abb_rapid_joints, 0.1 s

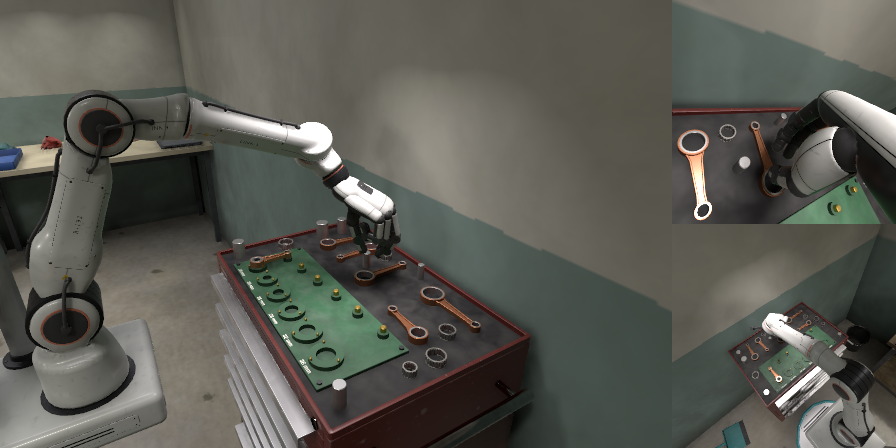R joints -2 15 94 -47 55 48, 711 -51 83, 2 3 -100, 74 -67 0, 19, tips 22 46 177, 33 87 178, 9 87 178, -14 57 94, -30 56 85. Torso joints 475. Base. Camera 197 -810 562, 44 80 -41, 87 -48 -1
MoveAbsJ [-1.7,14.9,93.5,-47.3,54.6,47.7], vmax, fine, tool0;
g_MoveTo 19.4;
Set_thumb [21.7,46.2,176.8];
Set_index [33.5,87.0,178.0];
Set_middle [9.1,86.8,177.7];
Set_ring [-14.1,56.8,94.1];
Set_little [-30.5,55.6,84.5];
Set_torso [474.9];
Set_base [0.0,0.0,0.0];

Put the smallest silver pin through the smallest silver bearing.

MoveAbsJ [-0.3,23.4,82.5,-51.6,60.7,51.7], vmax, fine, tool0;
g_MoveTo 19.0;
Set_thumb [21.5,46.0,176.8];
Set_index [33.4,86.3,178.0];
Set_middle [9.1,87.1,177.8];
Set_ring [-14.4,56.9,94.2];
Set_little [-30.2,55.8,84.0];
Set_base [-0.2,0.0,0.0];
